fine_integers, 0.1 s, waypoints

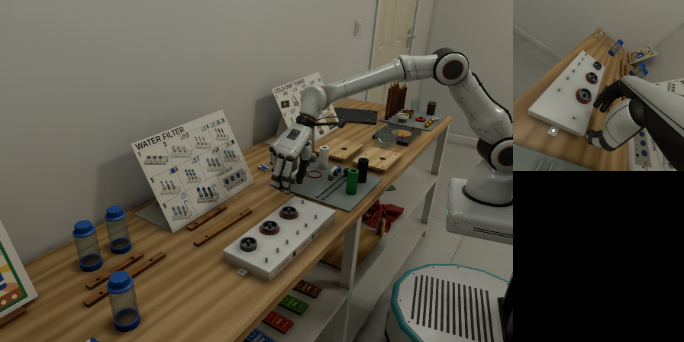R 683 336 879, 2 0 -100, 32 95 1, 58, tips 21 27 176, 33 106 178, 9 106 178, -14 57 94, -30 55 85. Base. Camera 322 1490 1517, 35 -83 -44, -92 -39 0
68288,33602,87860,5124,30771,44,5807,2101,2664,17620,3346,10626,17799,883,10575,17784,-1384,5733,9396,-2992,5516,8475,0,0,0

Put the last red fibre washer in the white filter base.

68043,27078,87247,1750,31347,-53,5741,2127,2674,17617,3407,10597,17779,883,10536,17769,-1396,5737,9338,-2954,5519,8473,7,35,-1
